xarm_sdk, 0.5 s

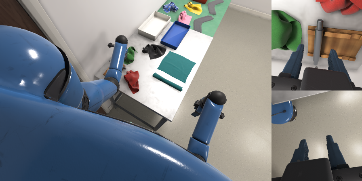R 469 -191 101, 0 0 -100, 100 -6 0, 40. L 577 453 100, 6 19 -98, -99 10 -4, 52. Base. Head 30 64. Camera 84 31 861, 38 22 -90, 50 -87 0
right.set_servo_cartesian([469.3, -190.9, 100.8, -179.9, -0.2, 86.5])
right.set_gripper_position(361)
left.set_servo_cartesian([577.2, 452.9, 99.9, -177.8, 11.3, -95.3])
left.set_gripper_position(469)
base.move(0.0, 0.0, 0.0)
head.move(30.0, 63.8)

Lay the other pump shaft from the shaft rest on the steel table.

right.set_servo_cartesian([469.2, -191.0, 100.8, -179.9, -0.2, 86.5])
left.set_servo_cartesian([574.7, 491.0, 59.0, -180.1, 11.5, -90.3])
left.set_gripper_position(452)
